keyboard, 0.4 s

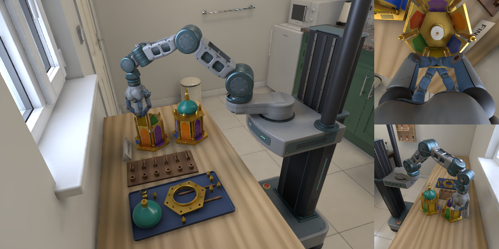R -273 588 1050, 0 100 0, -100 0 -3, 6, tips 0 -13 156, 13 0 155, 0 12 155, -11 0 155. Base. Camera 730, -4 54 84, 100 7 0

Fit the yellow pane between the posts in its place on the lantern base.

> f10 x6
